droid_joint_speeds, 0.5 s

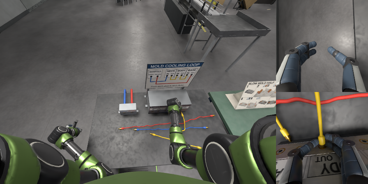R joints 11 1 85 -36 -76 -93, 480 -349 64, 10 6 -99, 0 100 6, 15, tips 0 -17 144, 12 16 147, -12 16 147. L joints 52 -14 110 19 -93 17, 358 500 141, 47 47 -75, -11 -81 -58, 30, tips 0 24 145, 12 -23 147, -12 -23 147. Torso joints 823. Base. Camera 104 -4 977, 57 -3 -82, -6 -100 0

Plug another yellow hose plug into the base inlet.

[0.00, 0.00, 0.00, 0.00, 0.00, 0.00, 0.77, 0.000, -0.013, 0.003, 0.000, 0.012, 0.000, 0.000, 0.015, 0.000, 0.00, 0.00, 0.00, 0.00, 0.00, 0.00, 0.76, 0.000, 0.000, 0.000, 0.000, 0.000, 0.000, 0.000, 0.000, 0.000, 0.000, 0.000, 0.000, 0.000]
